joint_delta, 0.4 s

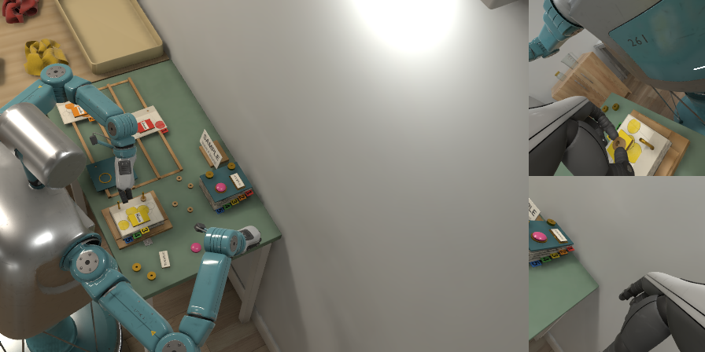R joints 120 93 -88 125 -103 75 -142, 467 -413 175, 0 0 -100, 100 -9 0, 72, tips 15 -12 123, 16 106 124, 6 44 74. L joints 99 23 -81 115 108 -67 -34, 357 -21 109, 1 0 -100, 53 85 1, 6, tips 18 -31 106, 18 -61 108, 7 -44 70. Torso joints 173. Base. Camera -159 -864 1665, 47 33 -82, 70 -70 12

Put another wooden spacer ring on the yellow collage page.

R500500500501500501500499t500500500i500500500m500500500 L490520488560463530562499t500500500i500502499m500500501 B500500500
